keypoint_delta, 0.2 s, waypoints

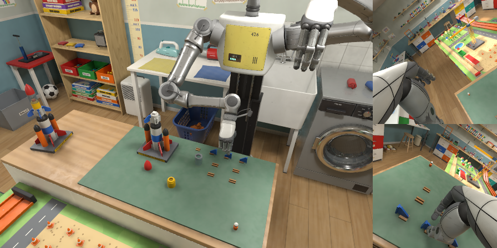R 194 771 826, 8 100 -4, -40 0 -92, 6, tips 16 34 134, 17 66 135, 7 47 80, -11 43 71. L 312 235 625, 0 100 0, 39 0 92, 104, tips 9 10 133, 25 -112 135, 7 -113 135, -11 -113 131. Base. Camera 830, -1 59 81, 100 1 0

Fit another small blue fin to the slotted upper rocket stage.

R500519500498501495503501505t501504501i500497501m500499499r500500500 L500500500501500499501500499 B500500500
